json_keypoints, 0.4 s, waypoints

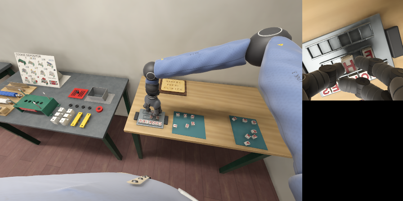R 589 183 78, -1 -2 -100, -24 -97 2, 2, tips 0 -24 177, 15 12 177, -15 -11 160. Base. Camera 131 25 804, 60 22 -77, 34 -94 0
{"arm": {"points": [590.1, 185.2, 198.3, 591.8, 193.6, 78.1, 586.6, 172.3, 78.5], "thumb": [0.0, -23.9, 176.8], "index": [15.2, 11.8, 177.3], "middle": [-15.2, -10.7, 159.7]}, "base": [0.0, 0.0, 0.000]}

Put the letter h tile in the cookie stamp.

{"arm": {"points": [572.5, 238.8, 177.1, 574.0, 246.3, 57.0, 568.9, 226.9, 57.3], "thumb": [0.0, -20.2, 176.0], "index": [15.2, 7.0, 175.7], "middle": [-15.2, -10.7, 159.6]}, "base": [0.0, 0.2, 0.000]}
